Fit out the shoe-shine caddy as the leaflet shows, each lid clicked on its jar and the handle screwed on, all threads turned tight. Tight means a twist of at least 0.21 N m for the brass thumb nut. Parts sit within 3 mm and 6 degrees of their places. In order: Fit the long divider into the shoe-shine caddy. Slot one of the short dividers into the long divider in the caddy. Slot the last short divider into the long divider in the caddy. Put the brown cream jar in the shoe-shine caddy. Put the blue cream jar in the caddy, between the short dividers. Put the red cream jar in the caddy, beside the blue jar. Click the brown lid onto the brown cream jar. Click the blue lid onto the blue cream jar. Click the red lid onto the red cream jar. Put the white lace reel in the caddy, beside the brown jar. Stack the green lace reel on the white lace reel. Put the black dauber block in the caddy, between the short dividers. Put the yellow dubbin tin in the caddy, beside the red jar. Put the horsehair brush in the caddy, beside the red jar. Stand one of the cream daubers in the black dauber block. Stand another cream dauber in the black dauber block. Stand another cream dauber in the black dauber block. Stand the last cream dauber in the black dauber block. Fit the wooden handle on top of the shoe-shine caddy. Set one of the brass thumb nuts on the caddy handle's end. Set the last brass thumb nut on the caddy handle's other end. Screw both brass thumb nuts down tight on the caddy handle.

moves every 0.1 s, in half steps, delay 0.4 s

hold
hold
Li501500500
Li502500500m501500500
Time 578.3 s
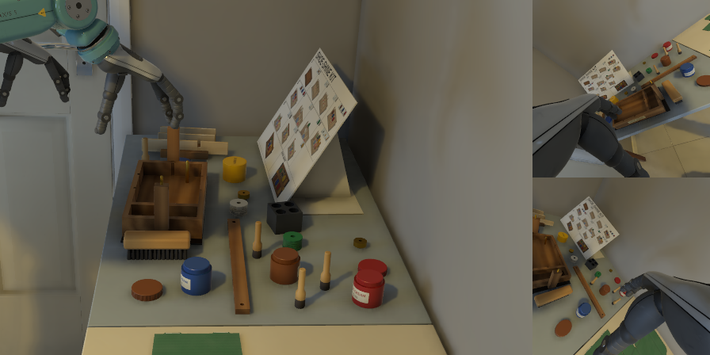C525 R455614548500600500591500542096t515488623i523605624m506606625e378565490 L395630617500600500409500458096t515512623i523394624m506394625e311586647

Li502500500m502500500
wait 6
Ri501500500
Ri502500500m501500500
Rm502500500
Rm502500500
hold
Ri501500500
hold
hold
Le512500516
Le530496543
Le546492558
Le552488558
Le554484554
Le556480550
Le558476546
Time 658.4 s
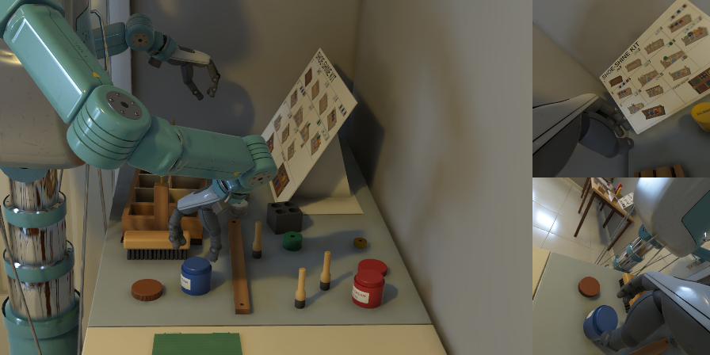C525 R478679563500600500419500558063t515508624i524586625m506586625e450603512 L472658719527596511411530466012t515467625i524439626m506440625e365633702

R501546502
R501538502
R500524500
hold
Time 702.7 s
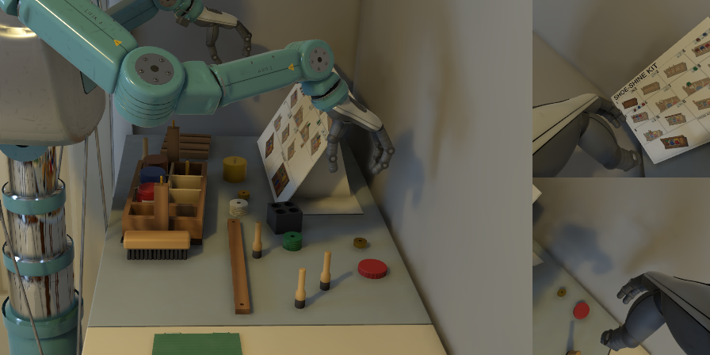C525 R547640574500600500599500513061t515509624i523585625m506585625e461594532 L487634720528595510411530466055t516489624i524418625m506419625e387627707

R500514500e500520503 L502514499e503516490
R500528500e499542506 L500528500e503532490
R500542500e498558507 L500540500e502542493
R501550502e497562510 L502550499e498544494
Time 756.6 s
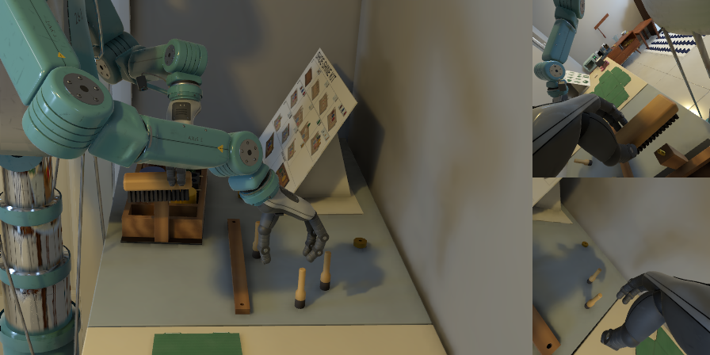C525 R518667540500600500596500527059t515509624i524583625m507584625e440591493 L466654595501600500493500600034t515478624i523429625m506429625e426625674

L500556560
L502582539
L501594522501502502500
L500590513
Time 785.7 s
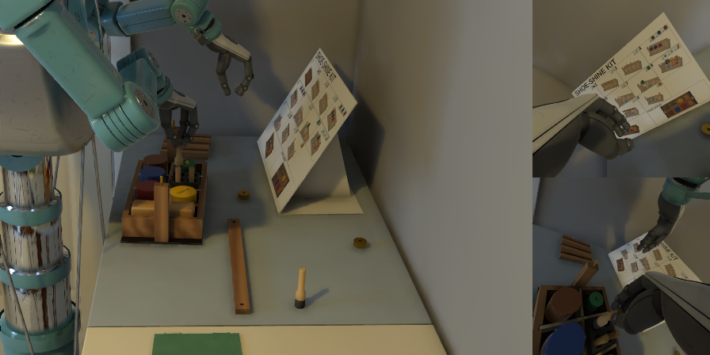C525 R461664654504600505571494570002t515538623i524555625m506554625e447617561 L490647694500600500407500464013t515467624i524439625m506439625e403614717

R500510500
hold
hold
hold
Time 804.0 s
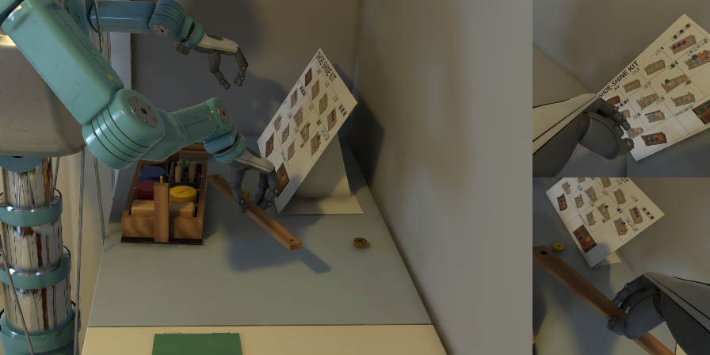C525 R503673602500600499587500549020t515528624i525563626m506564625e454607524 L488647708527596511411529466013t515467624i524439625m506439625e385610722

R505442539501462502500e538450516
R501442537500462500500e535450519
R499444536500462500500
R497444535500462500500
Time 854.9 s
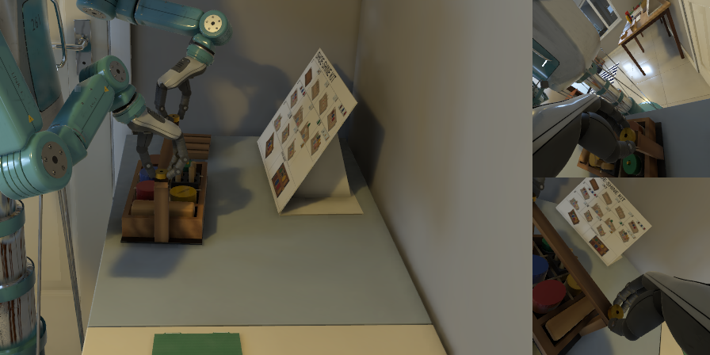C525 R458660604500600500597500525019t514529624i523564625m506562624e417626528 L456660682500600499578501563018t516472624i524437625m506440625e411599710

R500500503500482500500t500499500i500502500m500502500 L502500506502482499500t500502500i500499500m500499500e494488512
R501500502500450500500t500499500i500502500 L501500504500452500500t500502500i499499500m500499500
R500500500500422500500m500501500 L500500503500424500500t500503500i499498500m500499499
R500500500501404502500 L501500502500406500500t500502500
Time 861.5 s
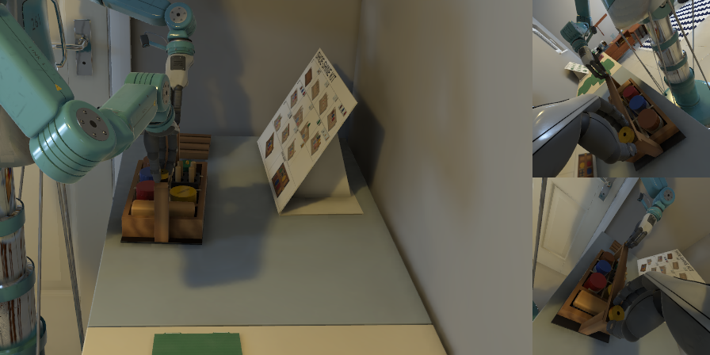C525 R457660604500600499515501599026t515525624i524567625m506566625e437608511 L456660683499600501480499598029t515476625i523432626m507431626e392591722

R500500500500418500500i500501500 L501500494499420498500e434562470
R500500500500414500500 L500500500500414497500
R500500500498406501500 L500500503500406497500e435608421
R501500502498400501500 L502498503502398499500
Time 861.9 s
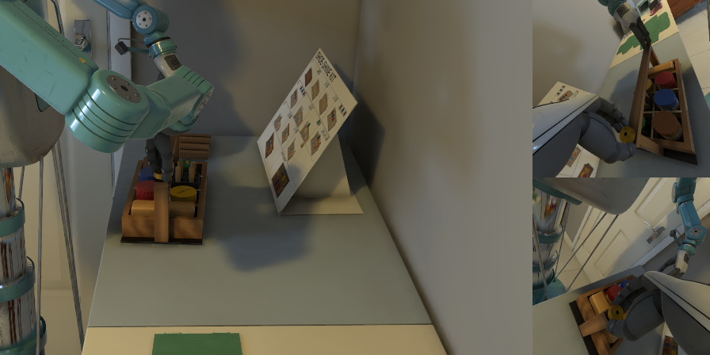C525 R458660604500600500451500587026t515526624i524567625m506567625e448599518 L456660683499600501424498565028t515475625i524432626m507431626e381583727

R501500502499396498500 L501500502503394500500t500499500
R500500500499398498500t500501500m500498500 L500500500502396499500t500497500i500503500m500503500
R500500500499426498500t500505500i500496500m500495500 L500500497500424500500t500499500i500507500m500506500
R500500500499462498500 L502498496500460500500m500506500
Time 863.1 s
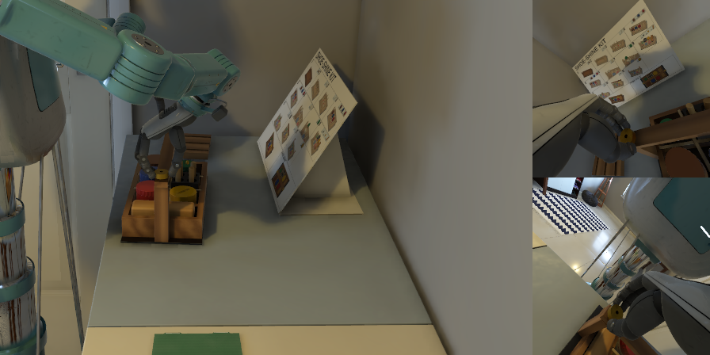C525 R458660605500600500400500497021t515528624i524565625m507564625e453592551 L456660683500600501407500463021t515474625i524438625m507439626e365619695

R499500498501590502500 L498500501498588501500e574406554
R497500500500584500500 L499500506498580501500e563442527
R497500500502580499500 L499500506498578501500
R496500501502584499500e457534450 L501500504498586501500
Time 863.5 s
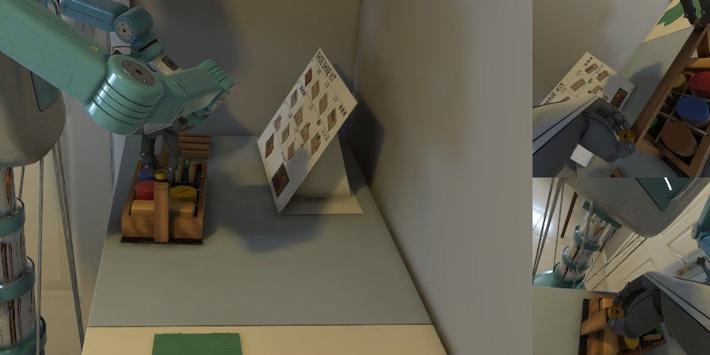C525 R458660604500600499425501566019t515529624i524564625m506563625e452597531 L456660682500600501407499537019t515473624i524439626m506439625e370595720

R497500500500594500500e438556462 L500500503498594501500
R498500501500600500500 L500500503500600500500t499480494i498513496m499511495
R497500502502604499500 L500500503500604500500
R497500502502606499500 L500500503500606500500
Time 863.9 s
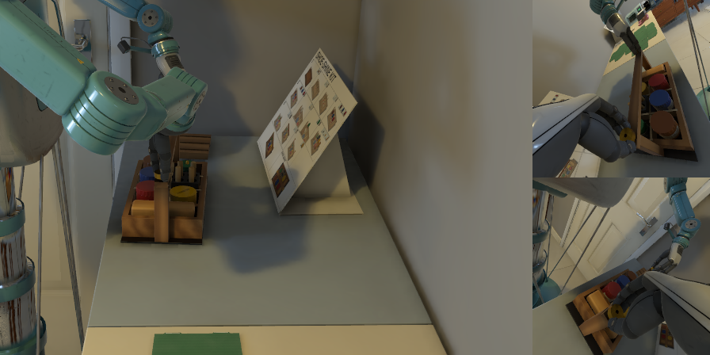C525 R458660604500600499469501595019t515530624i523564625m506563625e448599516 L456660682499600501438499578019t516472624i524438626m506438626e382583726

R498500504502606499500 L502500503501606502500
R500500503499606498500 L502500503503606500500
R500500503499606498500e439552582 L502500503503604500500
R500498503500576497500 L502498503501576502500
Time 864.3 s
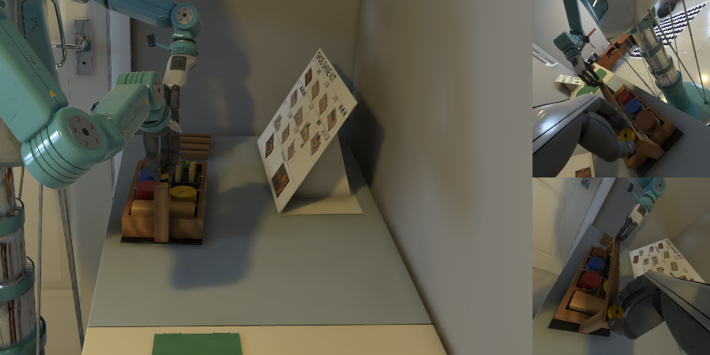C525 R458660604500600499548501588019t514530624i523564625m506563625e434611511 L456660682500600500515500599018t515472624i525439626m506438626e394593720

R500498503500534497500e490508530 L504498502501534502500
L504498502503508500500
hold
L500500500500500500500
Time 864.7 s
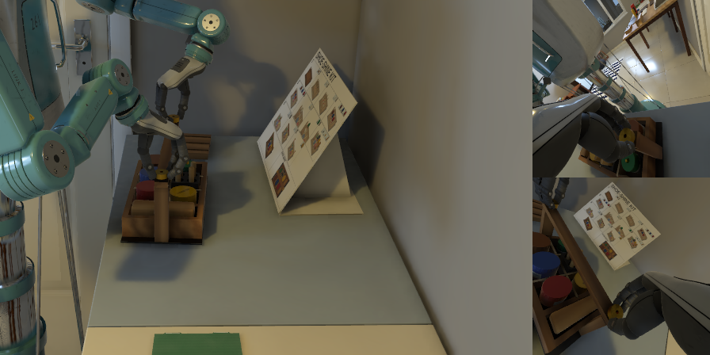C525 R458660604499600500592501539019t514529624i523564625m506563625e419624524 L456660682500600499573500568018t514472624i525439626m505438626e410597712

hold
hold
hold
hold
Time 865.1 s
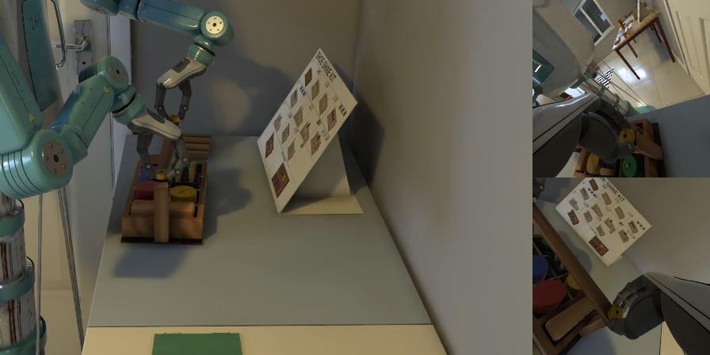C525 R458660604500600500597500524019t514529624i523564625m506563625e418625527 L456660682499600500583501556018t514472624i525439626m505438626e413597710

R501500504500504500500t502511497i499495498m500495498 L504500502502504499500t501489497i498506498m500506498
R501500504500506500500t500501500i500499500m500499500 L504500502502506499500t500499500i500501500m500501500
R501500504500498500500t500499500i500501500m500501500 L504500502502498499500t500501500i500499500m500499500
R500500503500482500500t500499500i500502500m500502500 L502500503502482499500t500502500i500499500m500499500
R501500502500450500500t500499500i500503500m500502500 L502500503500456500500t500502499i500499499m500499499
R500500500500418500500m500502500 L501500502500432500500t500503500i500498499m500498499
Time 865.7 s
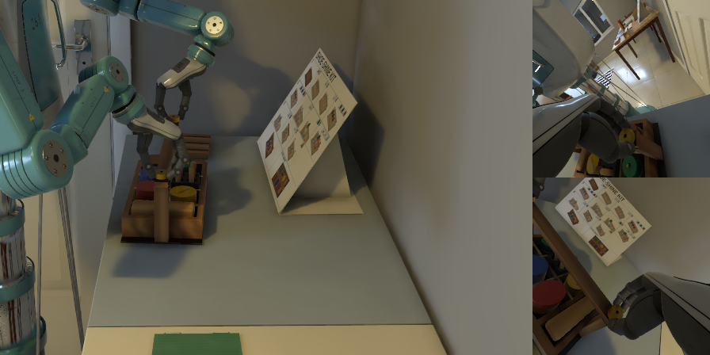C525 R458660604500600500597500523019t514529624i523564625m506563625e418625527 L456660682499600500583501555019t514472624i525439626m506438626e413597710

R502500499501400502500i500501500e564446426 L500502500500418500500i500497499m500498499
R502500499501394502500 L500500500500412500500t500501500
R502500499501394502500 L501500502500410500500i499499500
R500500500501394502500t500500499 L501500502500410500500t500499500i499497500
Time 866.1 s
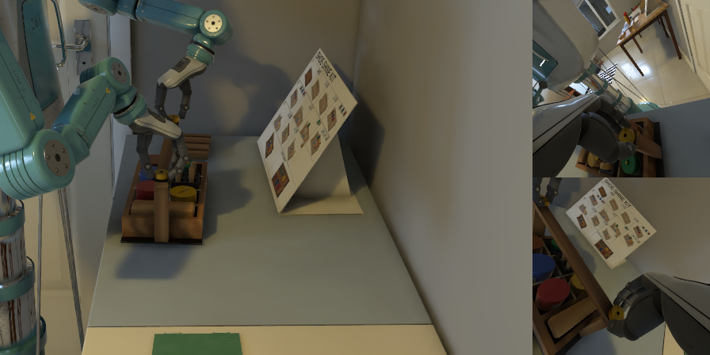C525 R458660605500600500592500539024t514526625i523566625m506565625e420624524 L456660683500600500575500566024t514474624i525436626m506434626e411597711

R502498499501396502500 L498500501500412500500t501499500i499498500
R503498498501400502500t501500500m500501500 L498500501499416498500e439458532
R503498500501400502500 L500502500500416497500t501499500m501500500
R501500502501396502500 L498502501502412499500i500501500
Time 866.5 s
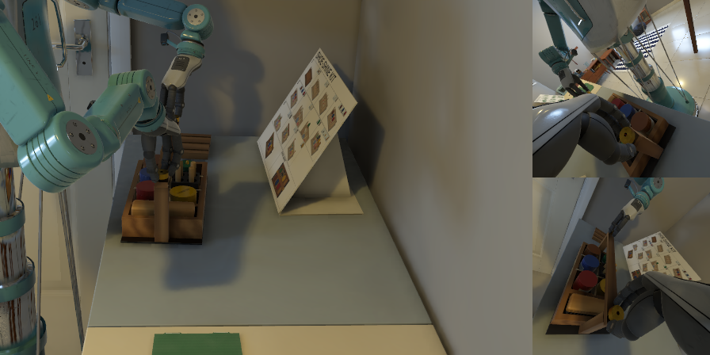C525 R457660605500600499540500591026t514526625i523567625m506566625e435611511 L456660682499600501521500598028t514476624i525433625m506432625e398595718

R500500500501396502500i500501500 L497500500500414500500e459466516
R498498501500402500500 L499500496499420498500e456500501
R498498501498404501500 L499500496499422498500e445538481
R500500500498400501500 L500500497499418498500
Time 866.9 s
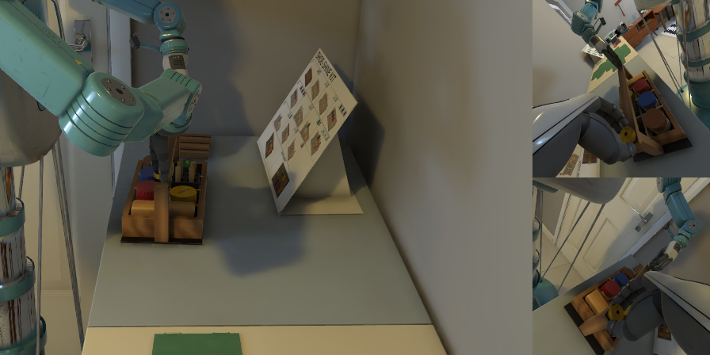C525 R458660604500600500467501595026t515526624i523567625m506567625e448598516 L456660683499600501458499591028t515475624i524431625m506432625e385587724

R500498500500414500500t500505500i500496500m500495500 L500500503500426497500t500499500i500505500m500505500
R500500500499448498500 L500500503502452499500t501500500
Rt500502500i500496500m500495500 Lt501500500i500505500m500505500
R502502499497502500500t500503499i500499500m500498499 L500500500500500500500i499500500
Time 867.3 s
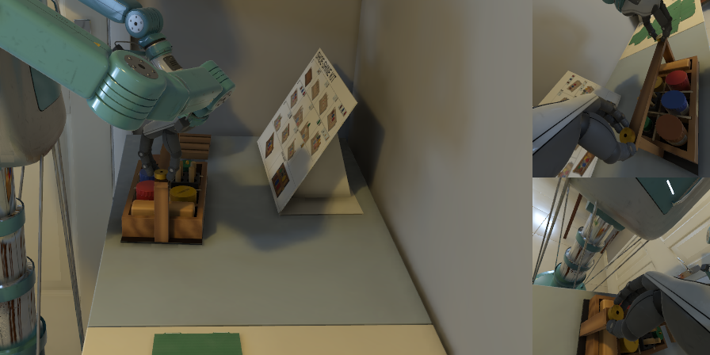C525 R458660604500600500412500548027t515526624i523568625m506567625e454594533 L456660682499600500414499551027t515475624i524432625m507432625e376587725

R500502500497524500500t501511497i500496499m500495498 L500502500500524500500t500493499i499503499m500504498
R500502500499556498500t501518495i499492498m500492496 L499502498501558502500t501485497i499507498m499507497
R500500500500578500500t502519494i499491497m499491496 L499502498500580503500t501479494i498510497m499509496
R499500498501582502500t503519494 L500500503498580501500
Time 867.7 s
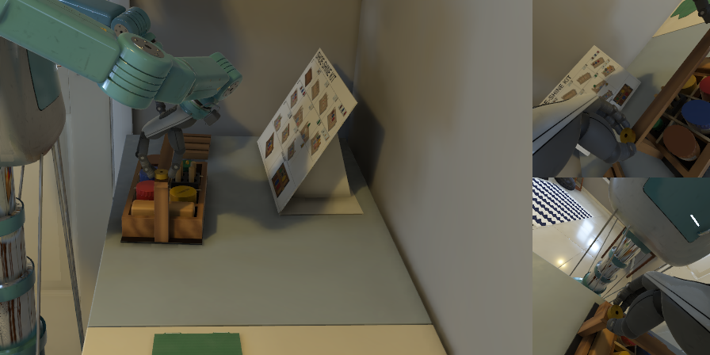C525 R458660605500600501400500508022t515528625i524566625m506564626e454592546 L456660683500600500401500517024t515475624i524436626m507436626e368597718

R499500498500578500500t504520494i498491497m499492497e488512421 L501500504500576500500t501480494i498510497m500510496
R499500498500576500500 L501500504500576500500
R500500500500586500500 L501500502498586501500t499481494
R498500501500598500500 L501500502498598501500i499512496
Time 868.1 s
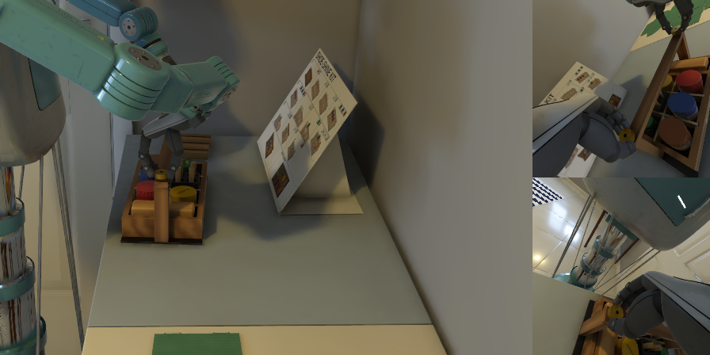C525 R458660605500600499406501535019t514530624i524565625m507563625e453595536 L456660682499600501410499544020t516472624i524438625m506438625e376586725

R496500501503602500500e443548438 L501500502497606500500
R497500502503604500500e422572457 L501500502500608500500
R498500501500608500500 L501498502500608500500
R498500501499610498500 L501500502501610502500
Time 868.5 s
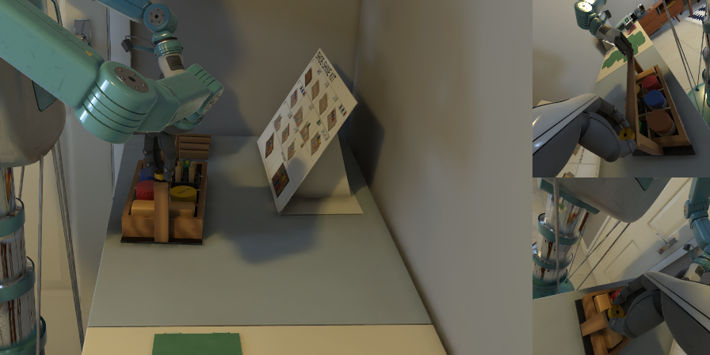C525 R458660604500600499449501586018t514531624i524565625m505563625e450597520 L456660682499600501456499590019t517471624i523437625m506438625e385587725

R500500503500612497500 L501500502501612502500e582506460
R500500503500610497500 L501498502501610502500
R500498503502580499500 L501498502501580502500
R500498503502536499500t505519494i499490497 L502498503501536502500
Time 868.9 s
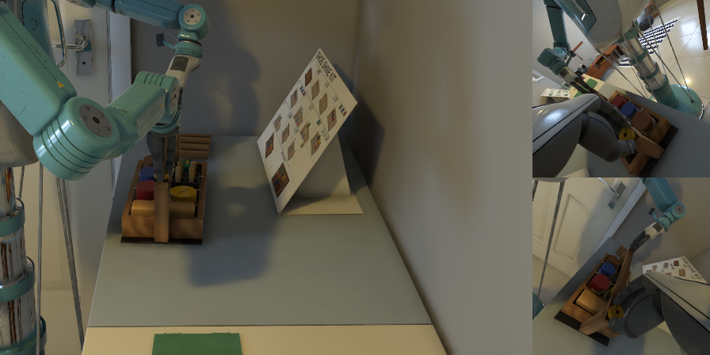C525 R458660604499600499523501597018t513530624i523565625m505562625e437609511 L456660682500600500532500595019t517471624i525437625m506437625e400595717

R500500503499508498500
L501498502
L500500500500500500500
hold
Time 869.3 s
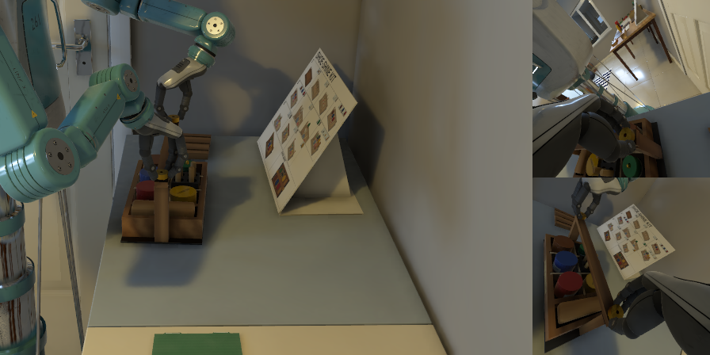C525 R458660604499600500582500557018t513530624i523565625m505562625e422622519 L456660682500600500587500550019t516471624i525438625m506437625e414596710

L501500502
R502498503500500500500
hold
Rt506520493i498490497 L500500500
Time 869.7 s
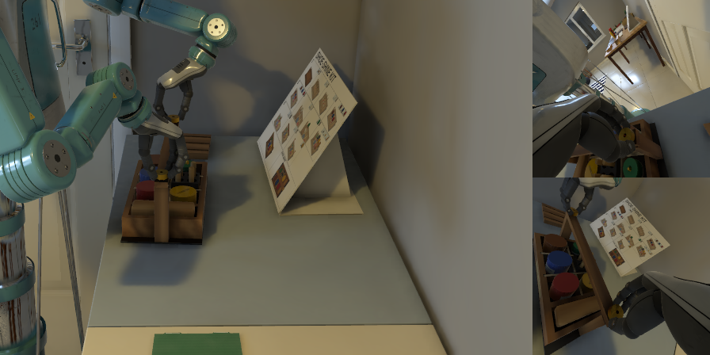C525 R458660604500600500584500554018t514530624i524565625m505562625e421622520 L456660682499600500589501546019t515471624i525438625m506437625e415596709

R500500503
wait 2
R501500504500504500500t503512496i499494498m500496498 L501500502500504500500t500489497i498506498m500507497
R500500503500506500500t500502500i500499500m500499500 L501498502502506499500t500498500i500501500m500501500e507492502
R500500503500498500500t500499500i500501500m500501500 L501498502502498499500t500501500i500499500m500499500e505488506
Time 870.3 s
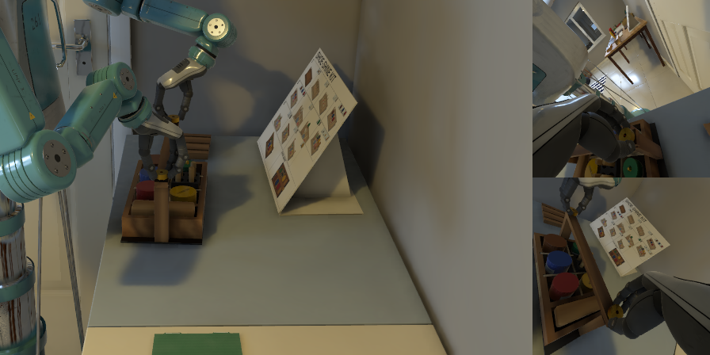C525 R458660604500600500584500554018t514530624i524565625m505562625e421622520 L456660682499600500589501547019t515471624i525438625m506437625e415596709

R500500503500482500500i500502500m500502500 L501500502500482500500t500501500i500499500m500499500e496490511
R500500503500456500500t501499500i500502500m500502500 L501500502500452500500t500502500i500498500m500498500
R498500501500434500500t501499500i500503500m500502500 L501500502500424500500t500502500i500498500
R500500500500420500500i500501500 L500500500500408500500m500499499
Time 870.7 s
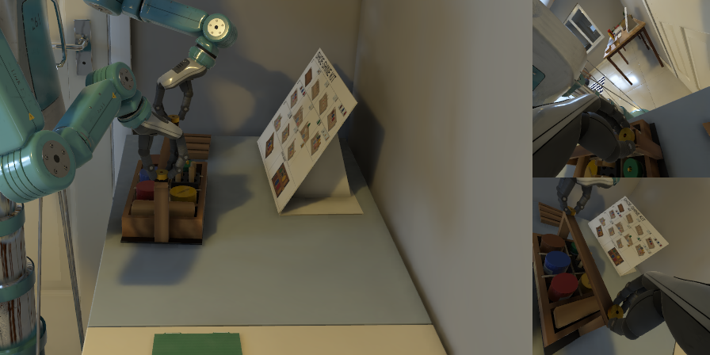C525 R458660604500600500586500552019t514529624i524565625m505562625e420623520 L456660682500600500590500545020t516472624i524437625m507436626e416596709

R502502499500414500500i500499500 L500502500500402500500i500499499
R503500498500412500500 L500500500499398498500
R503500498500412500500t500500499 L498500501499398498500i500499500m500499500
R502500499500412503500m500501500 L498500501499400498500i499499500
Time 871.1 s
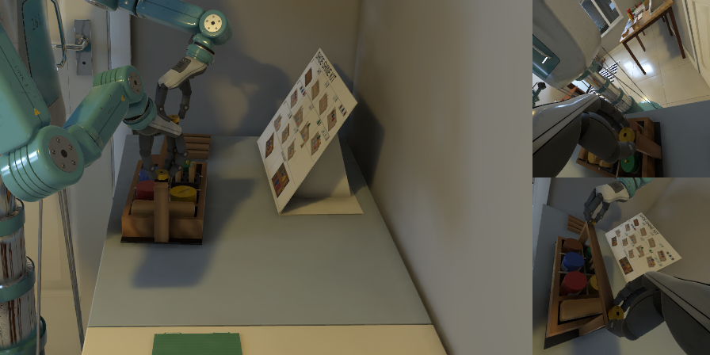C525 R457660605500600500567500574025t515527625i524567625m505565625e426619515 L456660682499600501570500571025t515474624i525434626m507433626e411594713

R500500500500414503500 L500500500500402497500
R501498502501420502500m500501500 L500500500502410499500
R501498502501428502500t500500501i500501500 L500500500500418500500
R500500500500434500500 L500500500499424498500
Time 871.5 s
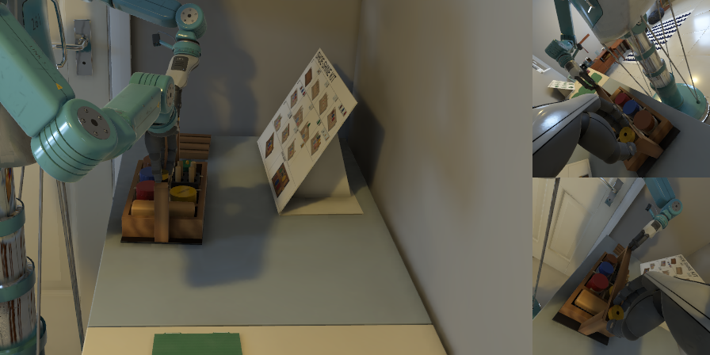C525 R458660604501600500509500600025t515526624i524567625m505566625e439606511 L456660683499600501504499600027t515475624i525433625m507433625e395591721

R500500500500438500500m501501500 L498500497499430498500e464494502
R500500500500440500500 L498500494499432498500e450532488
R500500500500434500500 L498502497499424498500e441564472
R500500500499424498500 L500500500500412500500
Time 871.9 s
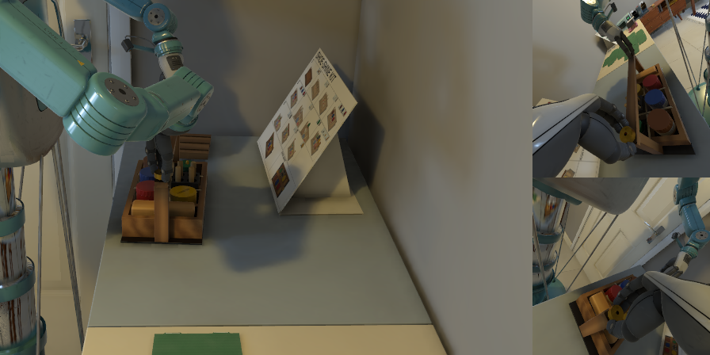C525 R458660604500600500452500588026t515526624i524567625m505567625e448599519 L456660683499600502441498580027t515475624i524432625m507432625e384582727

R500500500499416498500 L502498503502402499500
R501500502500412500500 L504498505503396498500
R501500502498412501500 L500500503502396499500
R500500500499412498500 L500500500503396500500
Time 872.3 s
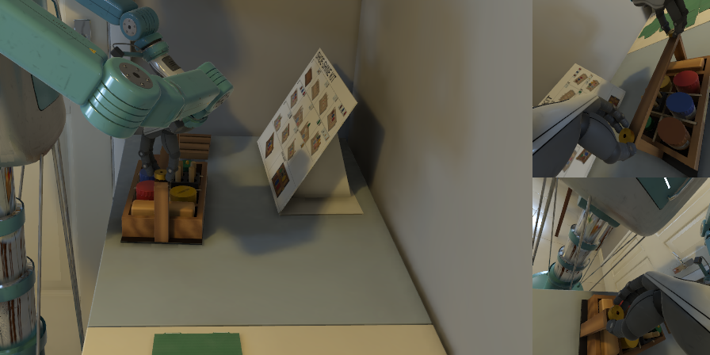C525 R458660604500600501418499557027t515526625i524567625m506568625e452597531 L456660682499600500408499540028t515475624i524432625m507432625e375587725

R500500500499426498500t500506500i500496500m500495500 L502500499501414502500i500503500m500505500
R500500500499454498500t500502500e496484538 L502500496501448502500
R500500500499482498500i500496500m500495500 Li500503500m500505500
R500500500499502498500t500503499i500501500m501500500 L500500497500502500500i500503500m500505500
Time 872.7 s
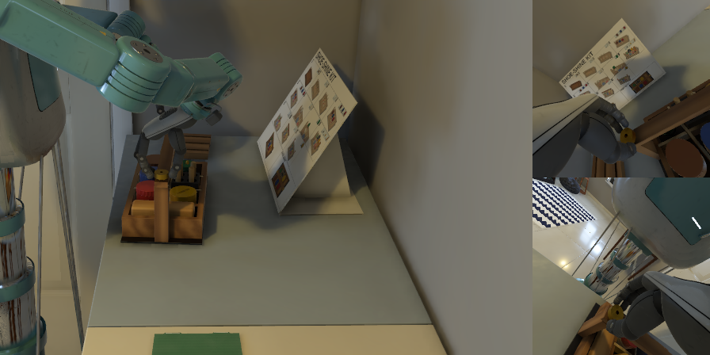C525 R458660604499600501400499497027t515526625i524568625m506568625e453593549 L456660683500600500405500468028t515475624i524432625m507432625e366611706

R500502500500528500500t501511497i499497499m500497498 L500502497500528500500i500503500m500505500
R500502500500564500500t502519495i499493498m500494497 L500502497501564502500i500504501m500500499
R500500500500592500500t503523493i499490497m499490496 L500502497500592500500t500493499i500501500m500503499
R499500498500602500500e503522402 L499500498498602501500t500485496i499504498m500506497
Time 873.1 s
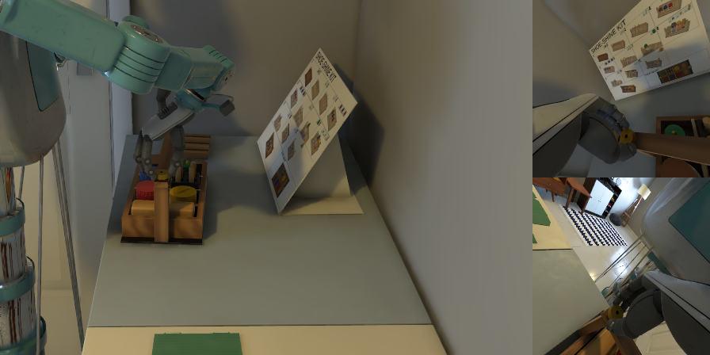C525 R458660604500600500408500461022t515527625i524565625m506564626e452590558 L456660683500600500427500432024t515475624i524435625m506437625e370621692

R499500498500604500500 L499500498498604501500t501479494i499507497m499510496
R499500498500604500500 L500500497498604501500t501480494m499511495
R499500498501596502500i498491497 L499498498497596500500t500480494i498509497m499512495
R499498498503584500500 L498498501497582500500
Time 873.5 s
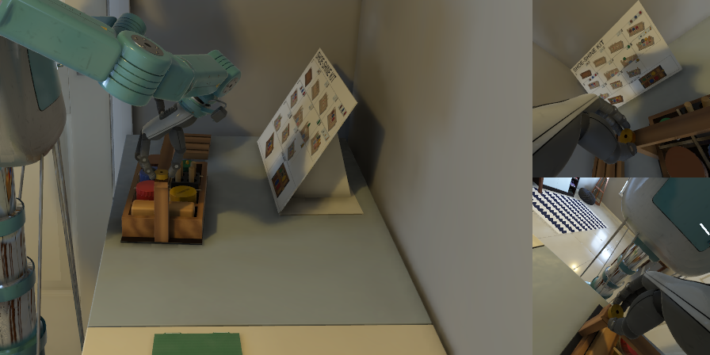C525 R458660605500600500400500501019t515530624i524564625m507563625e453593548 L456660683500600501406500467022t516475624i524438626m507438625e366612705

R497498500503574500500e480508435 L500498503498570501500
R497500500500572500500 L501498504498568501500
R498500501500574500500 L500498503498574501500
R498500501502578499500 L498498501498580501500
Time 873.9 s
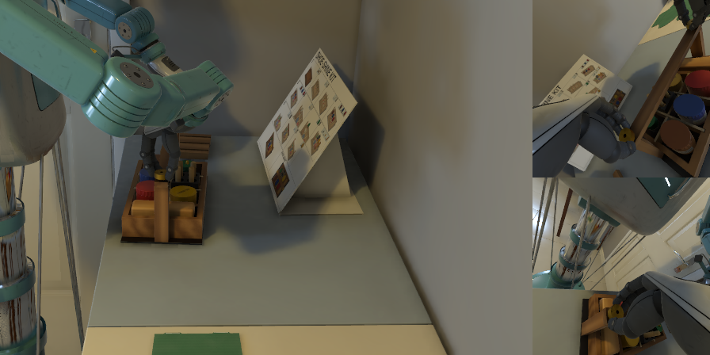C525 R458660604500600499427501568019t514530624i524564625m506563625e451598527 L456660682499600501408499540019t516473624i524438625m506439625e375587724

R497500500502586499500 L497498500498588501500t499483495i499512496m500510496
R497500502502592499500 L497498500498594501500
R497500502500598500500 L497498500501600502500
R498498501502602499500 L498498501501602502500
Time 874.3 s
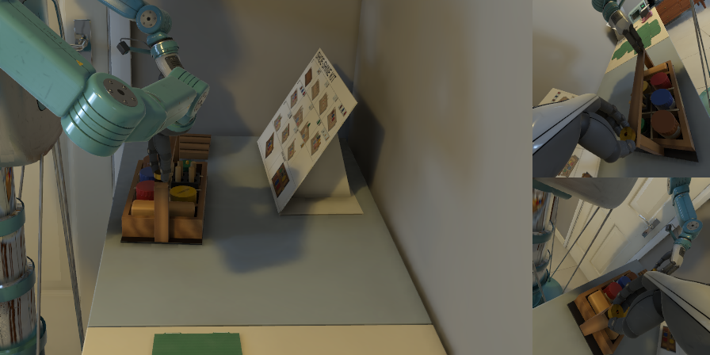C525 R458660604500600499473501596019t514530624i524564625m506563625e446600515 L456660683500600501441499581018t516471624i523436625m506440625e383583726

R500500503502604499500 L498498501501604502500e582518463
R500500503500604497500 L498498501501604502500
R500498503499604498500 L500498503501602502500
R500498503499602498500 L500498503501600502500t501483495i498510497
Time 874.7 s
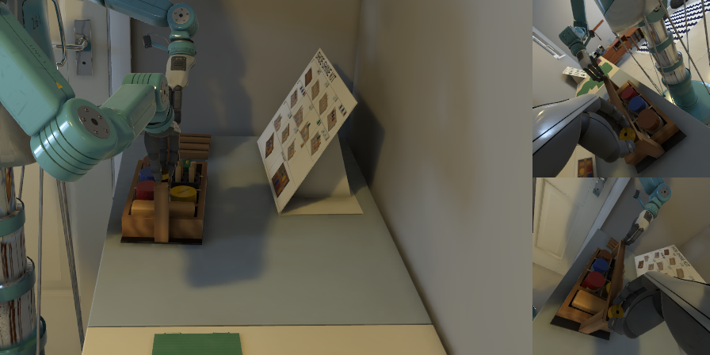C525 R458660604500600499530501596018t514530624i524564625m506563625e436609511 L456660682500600500495500600018t515471624i524436625m506439626e395592720

R500498503499574498500 L501498504501572502500t501489497i499508498m500509497
R500498503499534498500 L501498504500532500500t501486496i499509497m500510496
Lt501484495i498511497m500511495
Lt502483494i498511496m500512494
